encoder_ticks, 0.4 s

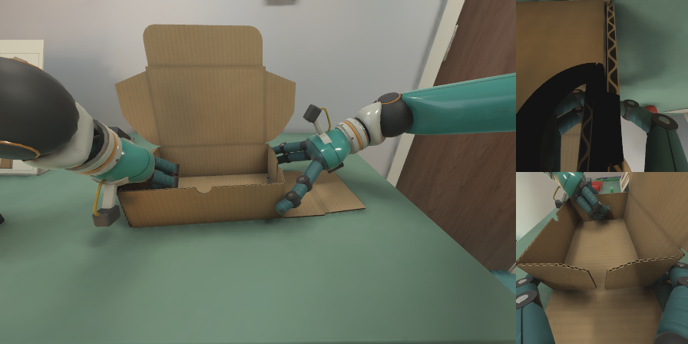R joints 65 56 -61 83 136 -47 6, 518 -71 29, 0 88 -47, 100 -1 -2, 126, tips 0 -91 135, 12 88 138, -12 83 141. L joints 70 56 -71 120 18 -74 -6, 542 143 24, 72 -5 -70, 8 100 2, 5, tips 0 13 129, 12 -9 130, -12 -8 130. Torso joints 434. Base. Head -7 28. Camera 194 -11 218, 88 -10 -47, -12 -99 0
2792,2681,1355,2990,3595,1513,2114,126,0,-91,135,12,88,138,-12,83,141,2843,2686,1236,3410,2247,1206,1984,5,0,13,129,12,-9,130,-12,-8,130,434,0,0,2048,1971,2366

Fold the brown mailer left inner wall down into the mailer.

2793,2680,1355,2989,3594,1513,2113,126,0,-90,136,12,86,139,-12,83,142,2831,2680,1231,3408,2207,1207,1996,0,0,4,125,12,-2,126,-12,-2,127,435,0,0,2048,1971,2366
